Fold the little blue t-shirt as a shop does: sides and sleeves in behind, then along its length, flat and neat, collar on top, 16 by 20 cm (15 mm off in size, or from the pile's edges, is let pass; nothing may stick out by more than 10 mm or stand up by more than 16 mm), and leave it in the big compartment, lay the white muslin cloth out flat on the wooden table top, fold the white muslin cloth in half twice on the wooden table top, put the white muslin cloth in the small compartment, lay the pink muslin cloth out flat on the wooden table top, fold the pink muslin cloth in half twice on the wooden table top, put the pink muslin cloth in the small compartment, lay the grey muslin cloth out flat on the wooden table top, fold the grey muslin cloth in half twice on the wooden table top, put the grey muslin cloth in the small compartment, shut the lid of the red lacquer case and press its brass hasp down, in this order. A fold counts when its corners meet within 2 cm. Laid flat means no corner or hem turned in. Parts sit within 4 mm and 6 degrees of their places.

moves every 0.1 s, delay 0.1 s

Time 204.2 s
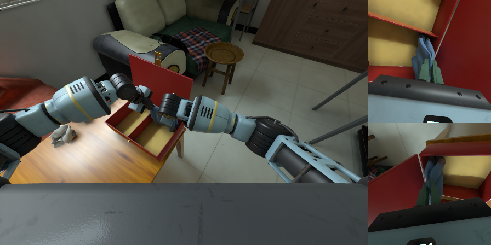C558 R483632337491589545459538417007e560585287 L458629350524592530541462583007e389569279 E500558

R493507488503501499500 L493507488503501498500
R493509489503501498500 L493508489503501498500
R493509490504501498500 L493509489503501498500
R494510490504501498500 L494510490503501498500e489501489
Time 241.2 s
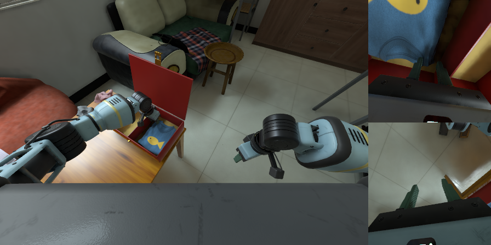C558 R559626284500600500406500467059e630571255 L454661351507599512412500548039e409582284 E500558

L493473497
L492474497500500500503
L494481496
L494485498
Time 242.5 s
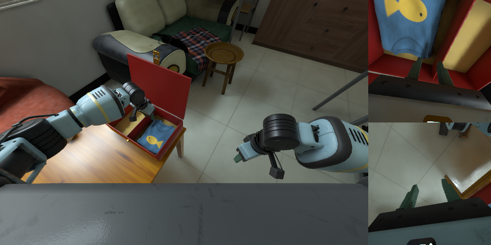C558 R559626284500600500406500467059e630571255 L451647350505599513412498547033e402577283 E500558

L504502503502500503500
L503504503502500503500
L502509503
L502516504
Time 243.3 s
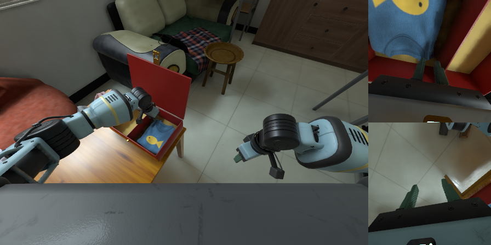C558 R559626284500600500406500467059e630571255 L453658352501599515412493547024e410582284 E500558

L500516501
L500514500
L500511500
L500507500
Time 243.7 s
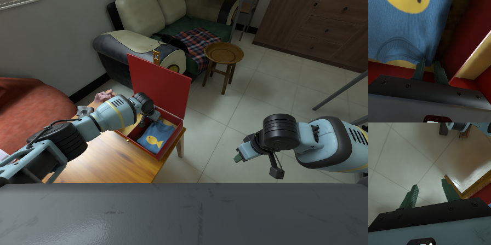C558 R559626284500600500406500467059e630571255 L453664352501599516412493547024e413585283 E500558

hold
L500501500
hold
hold
L502500499500500500494
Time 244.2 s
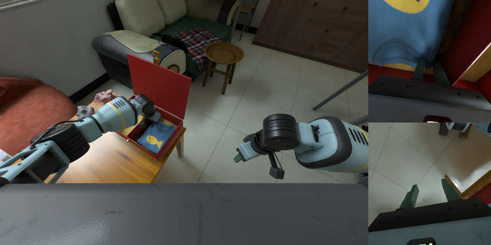C558 R559626284500600500406500467059e630571255 L453666353501599516412493547024e413585283 E500558

L503500499500500500489e500497502
L503500498e500497502
L502499499500500500495
L502500499
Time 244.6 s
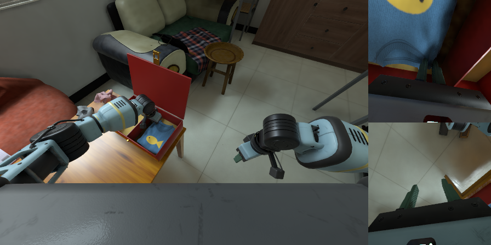C558 R559626284500600500406500467059e630571255 L454666352501599516412493547006e413584284 E500558

L502501499500500500495
L502500499
L502500498
hold
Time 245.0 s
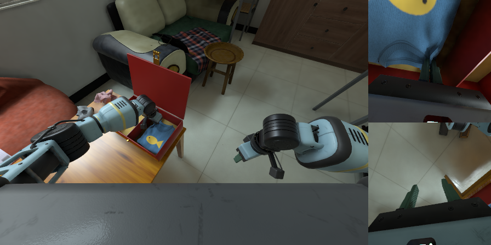C558 R559626284500600500406500467059e630571255 L455666351501599516412493547004e413585284 E500558

hold
hold
L500497500
L500494500
L499489500
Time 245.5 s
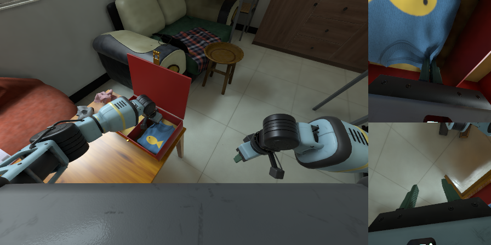C558 R559626284500600500406500467059e630571255 L455665351501599516412493547004e412584284 E500558

L498487500
L498488500
L499492500
L500496500
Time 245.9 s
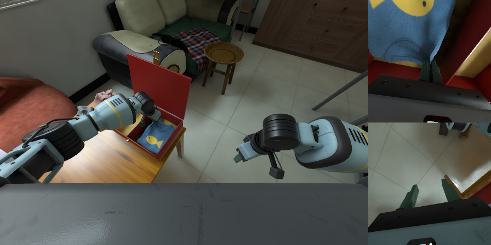C558 R559626284500600500406500467059e630571255 L455660351501599516412493547004e410582284 E500558

hold
hold
L498501501
L497502503
L496502503
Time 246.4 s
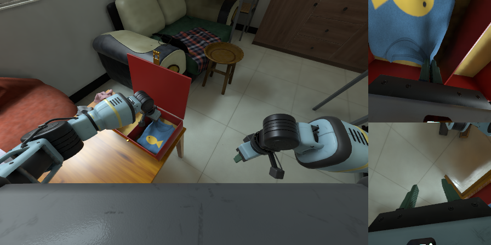C558 R559626284500600500406500467059e630571255 L454660351501599516412493547004e410582284 E500558

L496501503
hold
hold
hold
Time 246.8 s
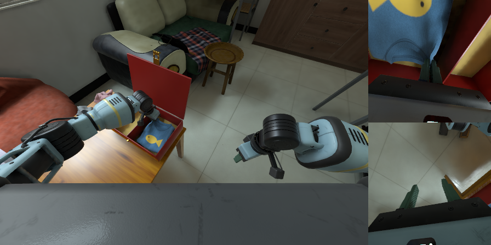C558 R559626284500600500406500467059e630571255 L453660352501599516412493547004e410582284 E500558

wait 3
L499501501501500502500
L497502502503500504500
L496503503505499507500
L495504504505499509500
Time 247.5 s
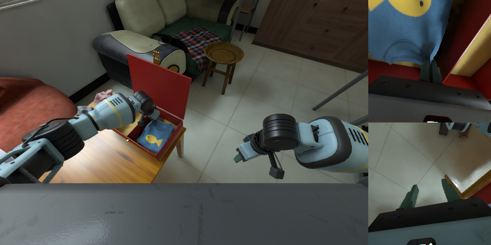C558 R559626284500600500406500467059e630571255 L452661353496598519412488547004e411582284 E500558

L497506503504500507500
L498507502502500504500
L498508501
L499508501
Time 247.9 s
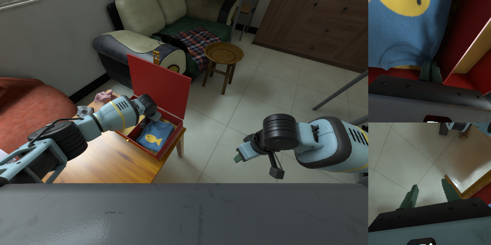C558 R559626284500600500406500467059e630571255 L451663354488597523414478545004e413584284 E500558

L500508500
L501505500
L500502501
hold
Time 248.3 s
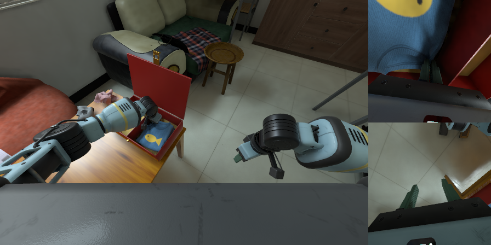C558 R559626284500600500406500467059e630571255 L451666354488597523414478545004e415585284 E500558

L500501500
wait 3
L499500500500500500510
L499499501500500500509
L499499501
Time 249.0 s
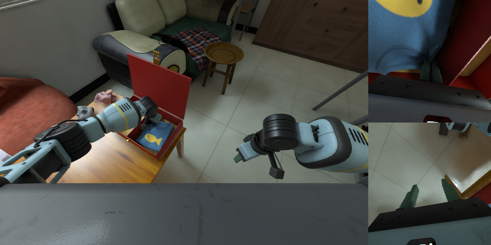C558 R559626284500600500406500467059e630571255 L450666354488597523414478545014e415584284 E500558

L499500501500500500497
L499500500500500500493
L500500500
L500500500500500500508
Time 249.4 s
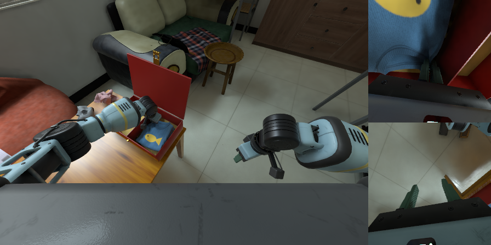C558 R559626284500600500406500467059e630571255 L450666355488597523414478545005e414584284 E500558

hold
hold
hold
L500498500
L500496499
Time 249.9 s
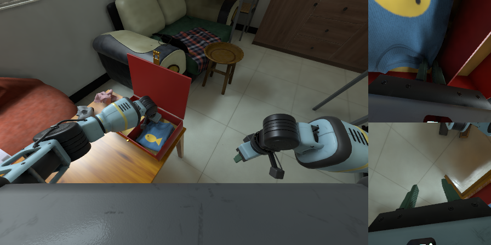C558 R559626284500600500406500467059e630571255 L450666355488597523414478545013e414584284 E500558

L501493498
L501490497
L502486497
L503483496e491491502
